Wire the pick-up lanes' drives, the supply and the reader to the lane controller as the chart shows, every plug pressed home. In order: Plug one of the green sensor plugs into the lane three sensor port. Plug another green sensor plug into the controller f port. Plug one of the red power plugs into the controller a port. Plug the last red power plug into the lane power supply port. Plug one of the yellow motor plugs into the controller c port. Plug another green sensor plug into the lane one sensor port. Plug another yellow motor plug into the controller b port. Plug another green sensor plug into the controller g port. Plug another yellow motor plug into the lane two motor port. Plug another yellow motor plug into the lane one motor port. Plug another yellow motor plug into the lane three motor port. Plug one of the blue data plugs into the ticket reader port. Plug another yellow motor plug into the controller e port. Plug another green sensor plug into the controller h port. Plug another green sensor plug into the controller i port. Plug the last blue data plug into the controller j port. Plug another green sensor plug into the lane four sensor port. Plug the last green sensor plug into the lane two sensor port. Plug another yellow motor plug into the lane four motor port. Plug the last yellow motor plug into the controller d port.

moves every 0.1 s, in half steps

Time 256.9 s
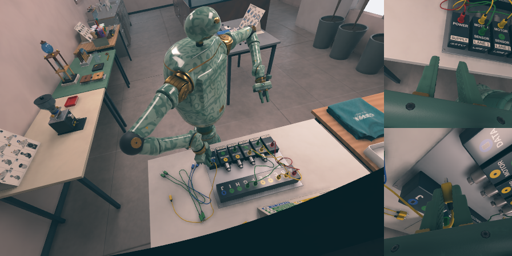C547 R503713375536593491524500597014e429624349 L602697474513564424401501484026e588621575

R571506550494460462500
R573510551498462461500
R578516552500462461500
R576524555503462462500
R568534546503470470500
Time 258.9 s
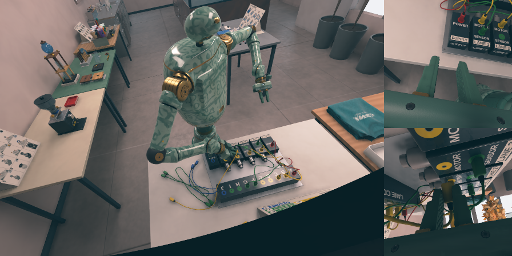C547 R543725397574565517478500598014e440662362 L602697474513564424401501484026e588621575

R514522507
R505522503
R500512500
hold
hold
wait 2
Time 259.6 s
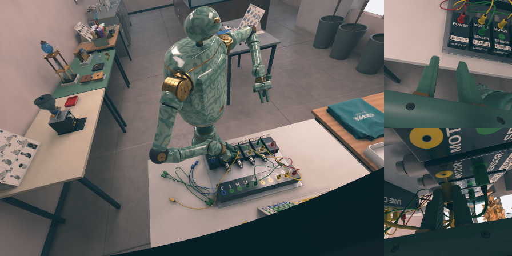C547 R544729398574565517478500598014e442665364 L602697474513564424401501484026e588621575

R499504498
R498508499
R498510501
R500510500
R500512500
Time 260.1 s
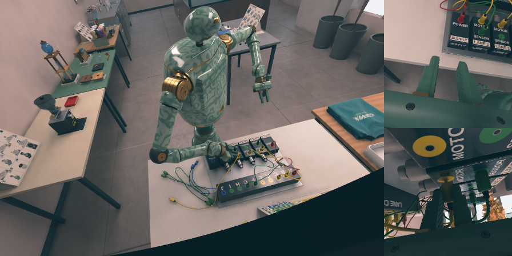C547 R544731398574565517478500598014e442665364 L602697474513564424401501484026e588621575

R501512502
R501514502
R501514502
R501514502
R501512502
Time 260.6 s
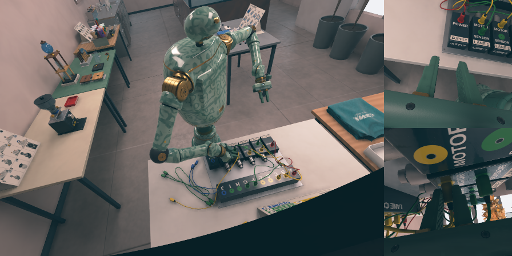C547 R544732398575564517478500598014e442666365 L602697474513564424401501484026e588621575

R501516502
R501518502
R502500499501500502500
hold
hold
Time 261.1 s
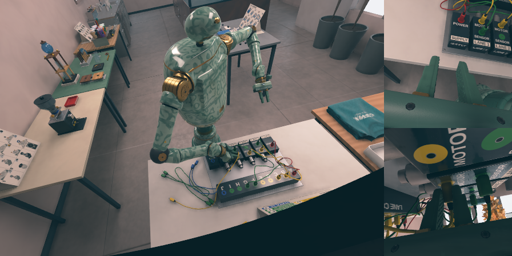C547 R544732398574565517478500598014e442666365 L602697474513564424401501484026e588621575

hold
hold
hold
R500500500
hold
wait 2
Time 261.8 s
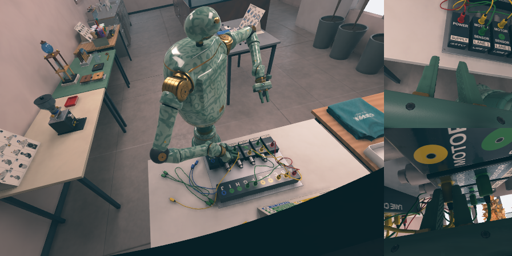C547 R544732398575565517478500598014e442666365 L602697474513564424401501484026e588621575

R500500500500500500514
R500500500500500500512
hold
hold
R498494499
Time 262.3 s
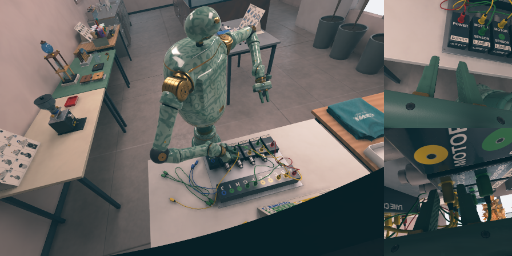C547 R544732398575565517478500598026e442666365 L602697474513564424401501484026e588621575

R478474495
R459454492499502504500
R461446492498512515500
R469446492496522526500
R471454493495528534500
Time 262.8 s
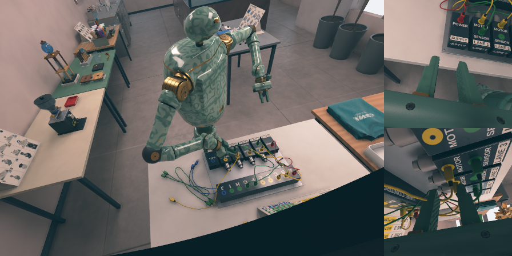C547 R535720396566575507489500599026e436658361 L602697474513564424401501484026e588621575

R472460495496532540500
R468462496500536541500
R466464495502536541500
R463468493504536540500
R463472493506536540500
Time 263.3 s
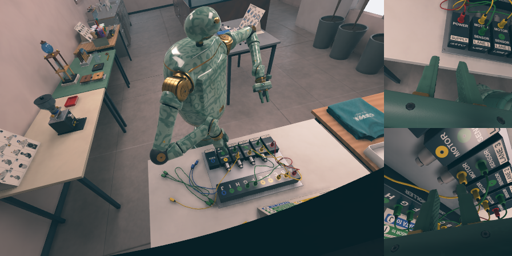C547 R525710394534594493523499597026e443663361 L602697474513564424401501484026e588621575

R461476494508536539500
R459480492512538536500
R457486493515538535500
R454490491517540535500
R454492491519540532500
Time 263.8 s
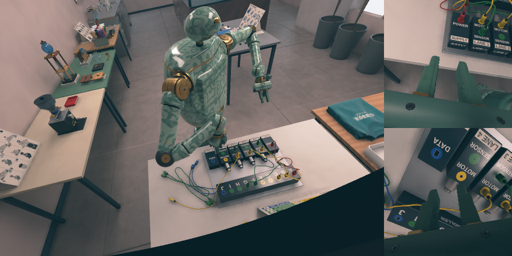C547 R513706392500600501556500583026e451662357 L602697474513564424401501484026e588621575

R453494494520540530500
R451496494522542527500e475466484
R450498492523544525500
R450504492526544522500
R451508494525542518500
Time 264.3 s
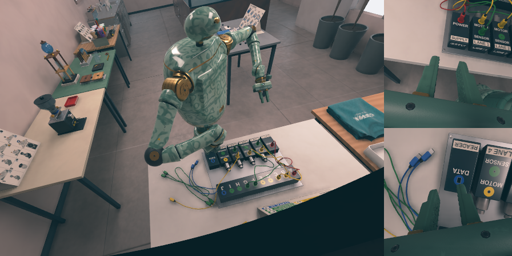C547 R500706390482595527584500554026e443651353 L602697474513564424401501484026e588621575

R451512494524542514500
R453516494524544512500
R453522496525546510500
R457528495522546507500
R459536494521548503500
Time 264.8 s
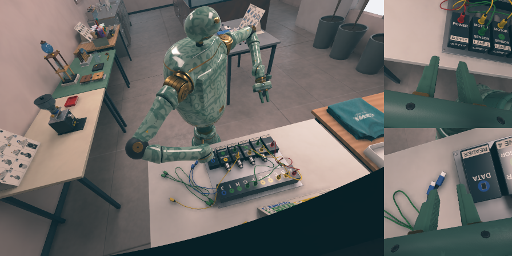C547 R488712389492584554599501513026e430634351 L602697474513564424401501484026e588621575

R464542495518548499500
R466548495516548498500
R470554495514550498500
R472560497510550497500
R475562498508546498500
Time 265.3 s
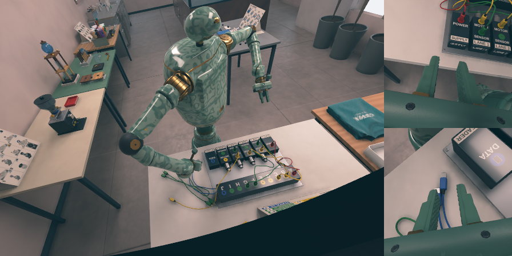C547 R479727388521575562594501467026e426626351 L602697474513564424401501484026e588621575

R483560505504536499500
R494554508500526500500
R500532506500514500500
hold
hold
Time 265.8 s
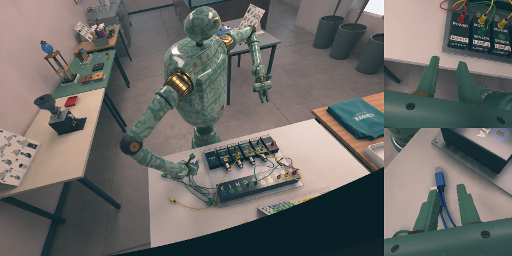C547 R478737388532574559588501452026e421635358 L602697474513564424401501484026e588621575

hold
R504506524498500501496
R508514546
R510516553499500498500
R509518549
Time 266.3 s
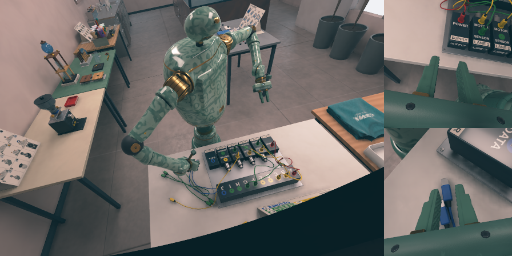C547 R479740398532575559588500452022e420639360 L602697474513564424401501484026e588621575

R506528531500498500500
R501534510
R497528497
R494516491
R496506493
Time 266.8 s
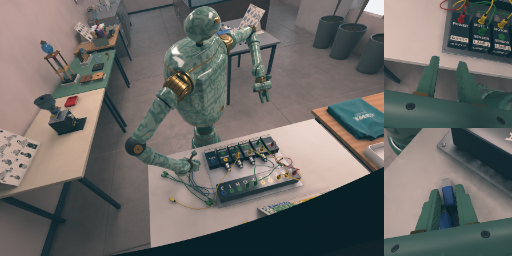C547 R479746399531575559588500453022e420646365 L602697474513564424401501484026e588621575

hold
hold
R500500500500500500478
hold
hold
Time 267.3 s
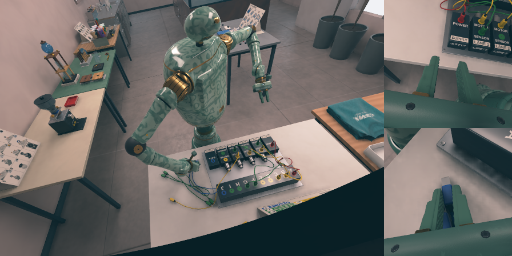C547 R479747399531575559588500453014e420647365 L602697474513564424401501484026e588621575

hold
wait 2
R499478498
R499458498496494501500
R500462500487480505500
R502474499480466509500
